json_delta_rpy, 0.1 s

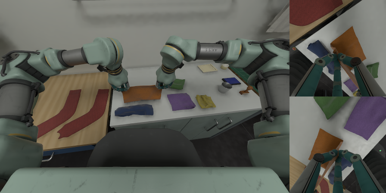R 481 -96 561, 25 2 -97, -96 -8 -26, 0, tips 0 -8 148, 5 4 147, -5 4 148. L 462 120 566, 24 1 -97, 97 8 24, 0, tips 0 7 148, 4 -6 148, -6 -5 148. Base. Head 0 52. Camera 101 0 951, 62 0 -79, 0 -100 0

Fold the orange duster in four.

{"right": {"position": {"x": 5.9, "y": 1.5, "z": -2.8}, "rotation": {"roll": 0.0, "pitch": 0.8, "yaw": 0.0}, "grip": 0.14}, "left": {"position": {"x": 6.2, "y": 1.3, "z": -3.0}, "rotation": {"roll": -0.2, "pitch": 0.8, "yaw": -0.2}, "grip": 0.15}}
